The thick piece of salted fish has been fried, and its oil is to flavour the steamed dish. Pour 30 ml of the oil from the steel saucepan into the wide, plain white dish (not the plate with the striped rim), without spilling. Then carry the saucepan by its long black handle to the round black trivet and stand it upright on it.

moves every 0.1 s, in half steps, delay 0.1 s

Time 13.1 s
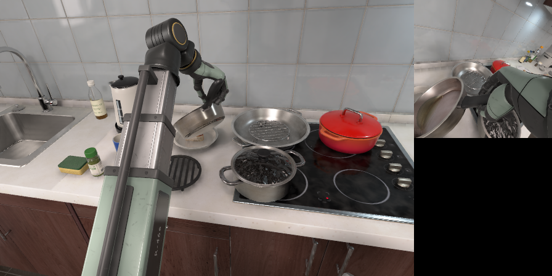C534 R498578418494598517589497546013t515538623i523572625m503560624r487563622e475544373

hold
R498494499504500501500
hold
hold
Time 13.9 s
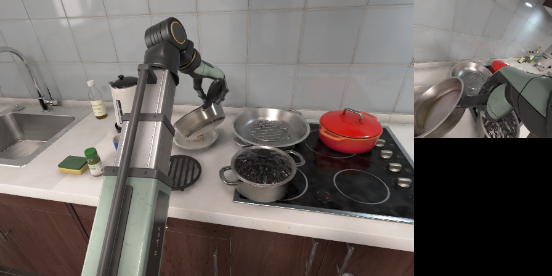C534 R498578418495599517589497546013t515538623i523572625m503560624r487563622e474544373

hold
hold
hold
hold
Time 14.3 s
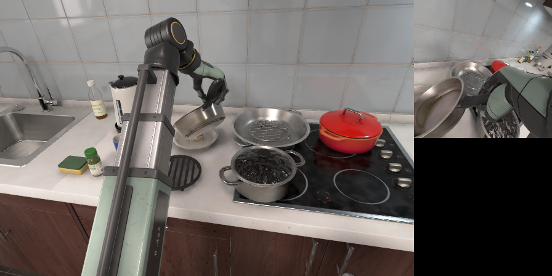C534 R498578418495599517589497546013t515538623i523573625m503560624r487563622e474544373

hold
Ri497472490m501493497
hold
hold
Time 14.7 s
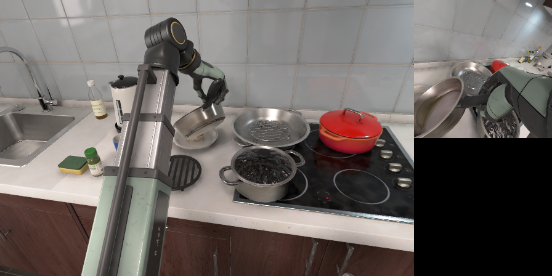C534 R498578418495599516589497546013t515538623i523573625m503560624r487563622e474544373

hold
hold
hold
hold
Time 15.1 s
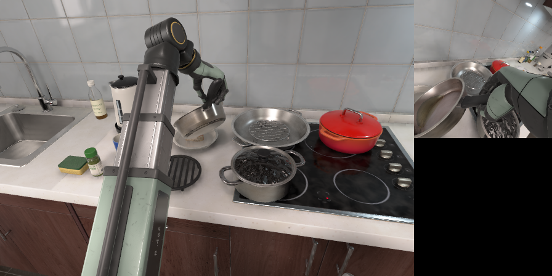C534 R498578418495599517589497546013t516538623i521573625m503560624r487563622e474544373

R497492503501500498500
R493488508497502497500
R487482521492502493500
R482478530484504491500
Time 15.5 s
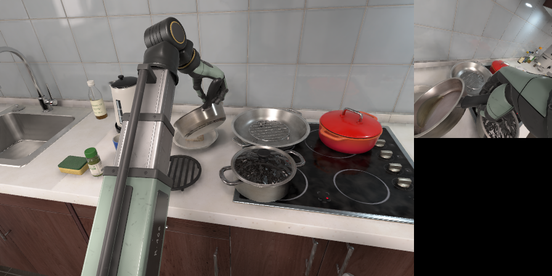C534 R498578418496599516589497546013t516538623i521573625m503560624r487563622e474544374

R476476541479504487500
R471474543477504486500
R471476543477502486500
R472478541481502487500
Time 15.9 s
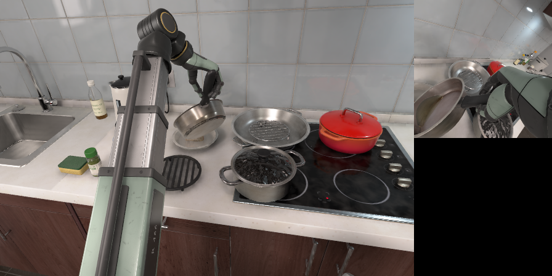C534 R495575423502600505589496545013t516538623i521573625m503560624r487563622e469540384

R477482537483502488500
R479484533487502489500
R480486529486500491500
R480486529488500492500
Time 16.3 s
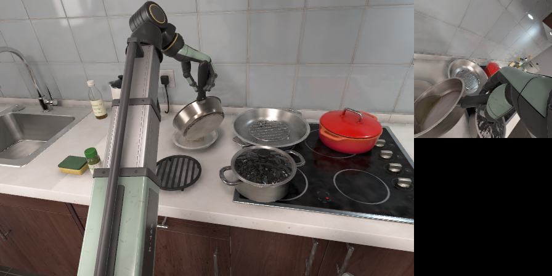C534 R492573428509599494590495544013t516538623i521573625m504560624r487563622e463537395

R480486529488500492500t505535480m501494497
R482488530488502492500
R480488529488502492500
R480488529488500492500
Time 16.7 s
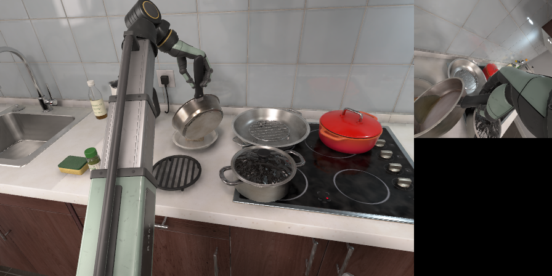C534 R489571432513598487589494544013t516538623i521573625m504560624r487563622e459536402

R480488529488500492500
R480488529488500492500
R479490531486500491500
R479490531486500491500
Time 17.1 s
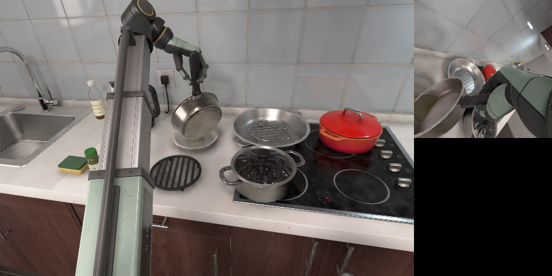C534 R486570437517596480589494544013t516538623i521573625m504560624r487563622e455535410

R479490531489500490500
R482490528488500492500
R484490522492500493500
R488492517493500496500
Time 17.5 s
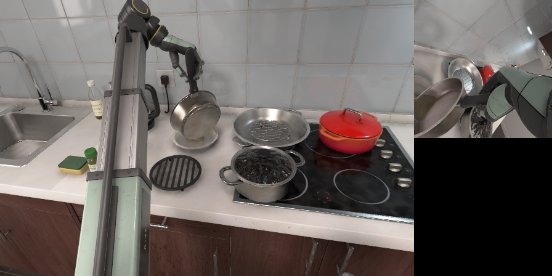C534 R484569441521594473589493545013t516538623i522573625m504560624r487563622e451535417

hold
R496494505499500497500
hold
hold
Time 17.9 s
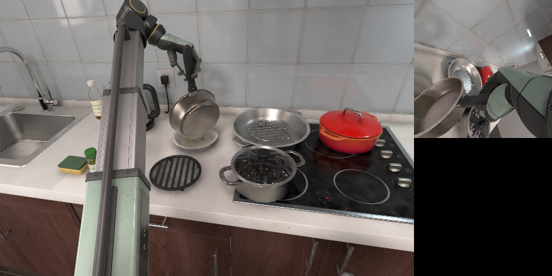C534 R482569443523592470589493545013t516538623i522573625m504560624r487563622e449535421

hold
hold
hold
hold
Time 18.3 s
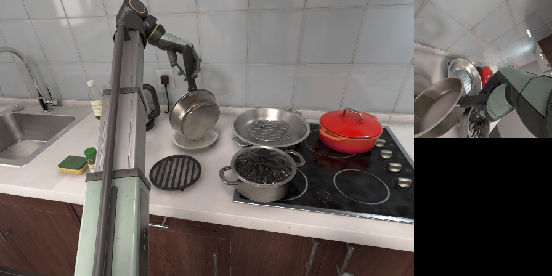C534 R482569443523592470589492545013t516538623i522573625m504560624r487563622e449535421

hold
hold
hold
hold
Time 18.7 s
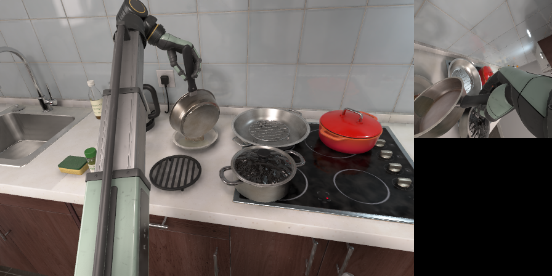C534 R482569443523592470589492545013t516538623i522573625m504560624r487563622e449535421

hold
hold
hold
hold
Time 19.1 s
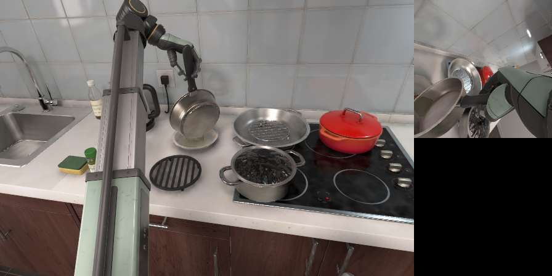C534 R482569443523592470589492545013t516538623i522573625m504560624r487563622e449535421

hold
hold
Rt504535480
hold
